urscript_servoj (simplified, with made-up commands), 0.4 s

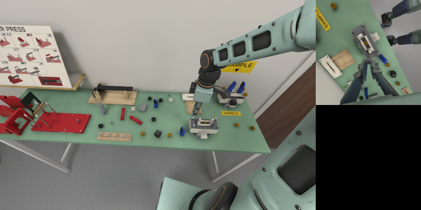R joints 29 20 49 121 -20 48 -56, 411 95 138, 0 0 -100, -100 3 0, 11. Torso joints 372. Base. Camera -7 157 654, 61 18 -77, 29 -96 0
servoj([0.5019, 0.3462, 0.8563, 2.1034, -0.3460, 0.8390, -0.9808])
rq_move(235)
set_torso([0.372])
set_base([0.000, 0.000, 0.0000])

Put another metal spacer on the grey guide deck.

servoj([0.4956, 0.3535, 0.8499, 2.1077, -0.3548, 0.8298, -0.9742])
rq_move(255)
